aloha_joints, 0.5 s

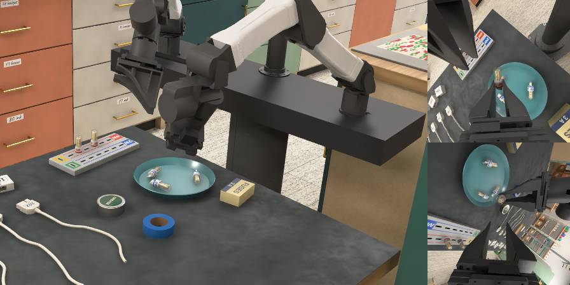R joints 33 28 102 4 92 77, 493 28 147, 62 37 -69, 44 56 70, 32. L joints 11 57 56 66 56 57, 500 88 107, -9 -55 -83, -73 60 -33, 15. Camera 1528 945 697, -74 -53 -41, -61 79 8
[0.188, 0.998, 0.976, 1.144, 0.978, 0.992, 0.20, 0.580, 0.486, 1.774, 0.073, 1.606, 1.344, 0.43]

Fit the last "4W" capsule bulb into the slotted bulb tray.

[0.141, 1.020, 0.972, 1.149, 0.891, 1.203, 0.14, 0.619, 0.516, 1.795, -0.055, 1.620, 1.472, 0.43]
